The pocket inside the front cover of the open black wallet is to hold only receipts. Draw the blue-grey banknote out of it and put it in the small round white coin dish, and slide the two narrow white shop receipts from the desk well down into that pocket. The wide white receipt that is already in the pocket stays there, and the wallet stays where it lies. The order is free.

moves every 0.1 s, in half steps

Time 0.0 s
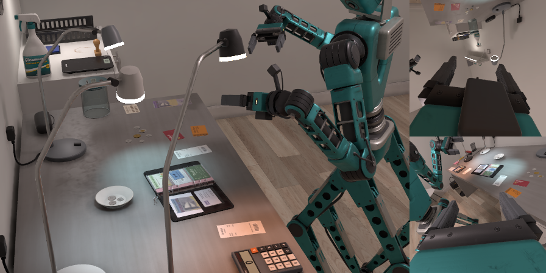C526 R549664758468534411409515539094e631679799 L517659630430523568429464439094e601702610

L500500500500500500460
L494508497484502504460
L486518491460504507460
L476530484446504510460
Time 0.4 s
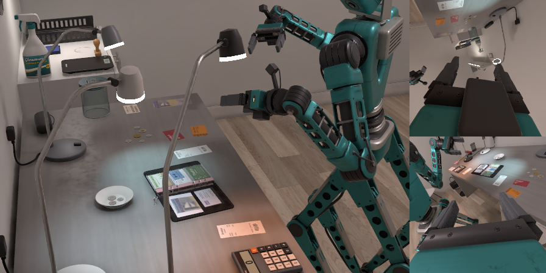C526 R549664758468534411409515539094e631679799 L515662629430533563430450449079e600700607

L471538478443506513460
L467544477445508511468
L464546476443510510500
L462548475443512507500
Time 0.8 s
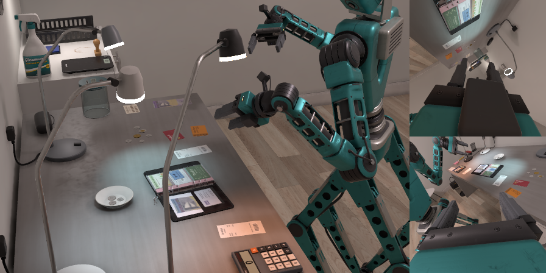C526 R549664758468534411409515539094e631679799 L507672624430552550433428481043e598696599

L464550474443514504500
L465550472443516501500
L464548474443518501500
L465548475445520500500
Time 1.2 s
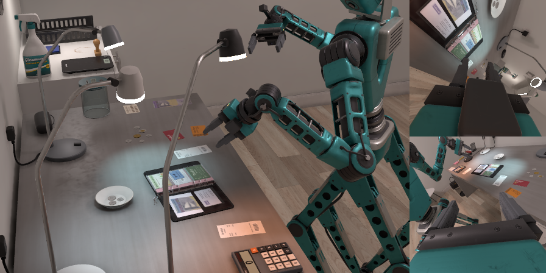C526 R549664758468534411409515539094e631679799 L499683618435568532435427522042e594689591

L467550474448524497500
L468548475449526493500
L468550475448526492500
L468550475449526490500
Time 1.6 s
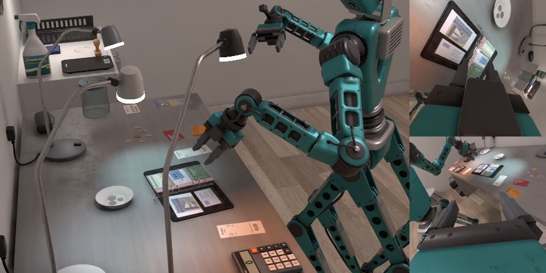C526 R549664758468534411409515539094e631679799 L492693613442580517439444557042e587681583

L470550474452528487500
L471548475452530485500
L471548475455530482500
L474544478457530481500
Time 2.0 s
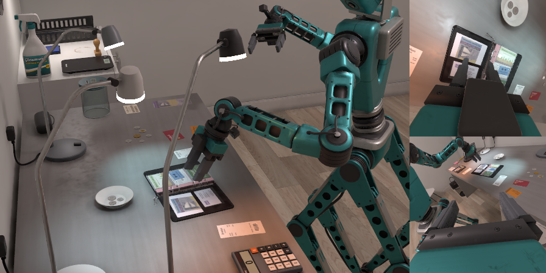C526 R549664758468534411409515539094e631679799 L485706607455589495453481586042e576670577

L476540481458530482500
L482530484469522488500e456452492
L488520490e477474497
L493512496e493496501
